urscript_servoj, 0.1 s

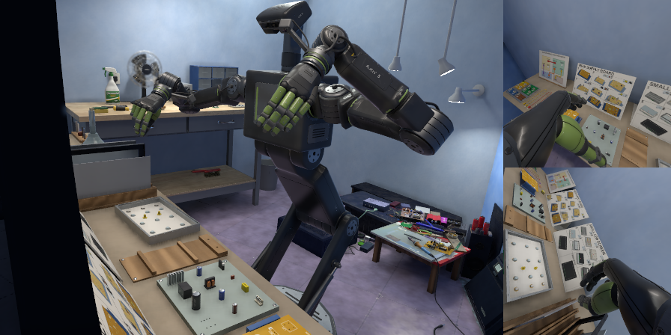R joints 12 73 0 136 65 -58 3, 426 -267 249, 41 -5 -91, 71 64 28, 13, tips 15 33 124, 24 61 126, 6 61 125, -10 40 66, -21 39 60. L joints 65 76 -25 125 72 -93 91, 436 328 388, 36 -42 -83, -76 -65 1, 96, tips 15 12 123, 21 -106 124, 4 -106 125, -13 -107 122, -28 -104 102. Torso joints 409. Base. Camera 987 891 513, -65 -71 -29, -75 66 5
servoj([0.2041, 1.2729, 0.0047, 2.3663, 1.1401, -1.0168, 0.0565]) # right
rq_move(220) # right
set_thumb([0.015, 0.033, 0.124]) # right
set_index([0.024, 0.061, 0.126]) # right
set_middle([0.006, 0.061, 0.125]) # right
set_ring([-0.010, 0.040, 0.066]) # right
set_little([-0.021, 0.039, 0.060]) # right
servoj([1.1318, 1.3344, -0.4422, 2.1904, 1.2639, -1.6291, 1.5885]) # left
rq_move(0) # left
set_thumb([0.015, 0.012, 0.123]) # left
set_index([0.021, -0.106, 0.124]) # left
set_middle([0.004, -0.106, 0.125]) # left
set_ring([-0.013, -0.107, 0.122]) # left
set_little([-0.028, -0.104, 0.102]) # left
set_torso([0.409])
set_base([0.000, 0.000, 0.0000])

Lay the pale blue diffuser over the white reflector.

servoj([0.2086, 1.2718, 0.0008, 2.3662, 1.1395, -1.0181, 0.0569]) # right
set_thumb([0.015, 0.033, 0.125]) # right
servoj([1.1305, 1.3354, -0.4422, 2.1893, 1.2637, -1.6280, 1.5875]) # left
set_base([0.014, -0.056, 0.0383])
